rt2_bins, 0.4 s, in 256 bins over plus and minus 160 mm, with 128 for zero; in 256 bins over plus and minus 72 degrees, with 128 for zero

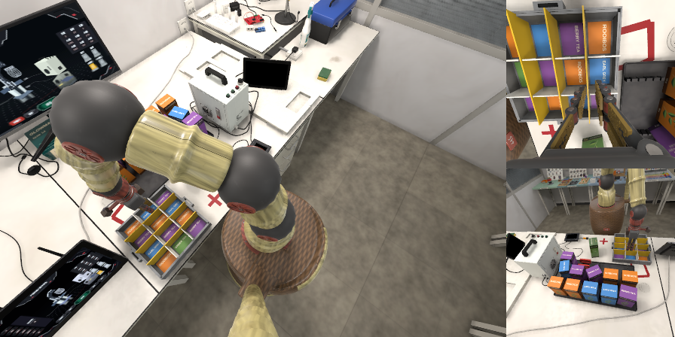R 508 173 112, 0 0 -100, 99 -10 1, 19. Base. Camera 10 143 955, 23 -39 -89, -85 -53 1

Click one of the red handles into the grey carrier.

0 150 42 153 128 128 128 205 128 128 128
